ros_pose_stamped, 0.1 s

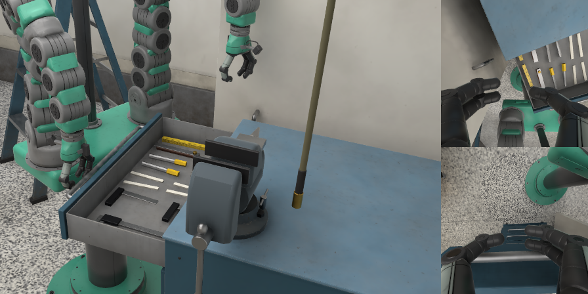R 321 -311 44, 0 0 -100, -38 93 0, 30, tips 0 -24 130, 12 23 131, -12 23 131. L 460 202 260, 1 0 -100, -3 -100 0, 42, tips 0 30 130, 12 -29 131, -12 -29 131. Camera 1395 -988 917, -54 66 -52, 75 66 6
right_pose: {position: {x: 0.3206, y: -0.3110, z: 0.0438}, orientation: {x: 0.194, y: -0.981, z: 0.001, w: 0.002}}
right_gripper: {position: 0.0296}
right_thumb: {thumb_x: 0.0000, thumb_y: -0.0238, thumb_z: 0.1298}
right_index: {index_x: 0.0115, index_y: 0.0229, index_z: 0.1309}
right_middle: {middle_x: -0.0115, middle_y: 0.0229, middle_z: 0.1307}
left_pose: {position: {x: 0.4597, y: 0.2020, z: 0.2601}, orientation: {x: -1.000, y: 0.016, z: -0.003, w: 0.000}}
left_gripper: {position: 0.0416}
left_thumb: {thumb_x: 0.0000, thumb_y: 0.0301, thumb_z: 0.1295}
left_index: {index_x: 0.0115, index_y: -0.0286, index_z: 0.1312}
left_middle: {middle_x: -0.0115, middle_y: -0.0286, middle_z: 0.1311}

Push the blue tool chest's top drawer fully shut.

right_pose: {position: {x: 0.3408, y: -0.3026, z: 0.0430}, orientation: {x: 0.194, y: -0.981, z: 0.001, w: 0.001}}
right_thumb: {thumb_x: 0.0000, thumb_y: -0.0237, thumb_z: 0.1298}
right_index: {index_x: 0.0115, index_y: 0.0230, index_z: 0.1308}
right_middle: {middle_x: -0.0115, middle_y: 0.0225, middle_z: 0.1306}
left_pose: {position: {x: 0.4599, y: 0.2021, z: 0.2601}, orientation: {x: -1.000, y: 0.016, z: -0.003, w: 0.000}}
left_gripper: {position: 0.0420}
left_thumb: {thumb_x: 0.0000, thumb_y: 0.0300, thumb_z: 0.1296}
left_index: {index_x: 0.0115, index_y: -0.0287, index_z: 0.1311}
left_middle: {middle_x: -0.0115, middle_y: -0.0287, middle_z: 0.1310}
